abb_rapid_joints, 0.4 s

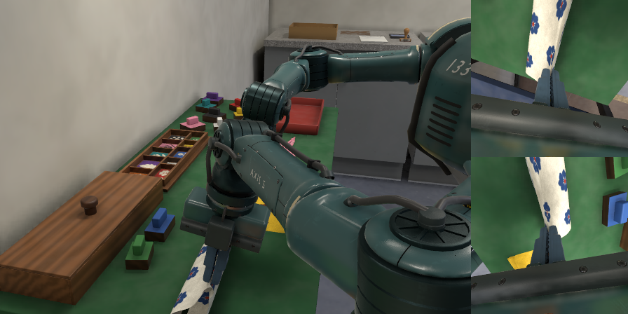R joints 85 4 -89 89 -107 89 -7, 446 72 81, 21 2 -98, 98 4 21, 2. L joints 86 62 -90 119 77 -81 -30, 437 252 81, 20 0 -98, -98 -4 -20, 2. Torso joints 315. Base. Camera 278 750 490, 22 -89 -40, -97 -25 0
T_ROB_R: MoveAbsJ [84.6,3.7,-88.5,89.4,-107.4,89.0,-7.1], vmax, fine, tool0;
T_ROB_R: g_MoveTo 1.7;
T_ROB_L: MoveAbsJ [86.3,61.7,-90.4,118.7,76.6,-81.4,-29.6], vmax, fine, tool0;
T_ROB_L: g_MoveTo 1.7;
Set_torso [314.6];
Set_base [0.0,0.0,0.0];

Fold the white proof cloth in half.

T_ROB_R: MoveAbsJ [83.0,4.5,-92.9,99.5,-115.2,88.3,3.2], vmax, fine, tool0;
T_ROB_R: g_MoveTo 0.0;
T_ROB_L: MoveAbsJ [82.1,66.9,-92.7,129.3,65.1,-77.0,-22.2], vmax, fine, tool0;
T_ROB_L: g_MoveTo 0.0;
Set_base [0.0,-0.2,0.0];
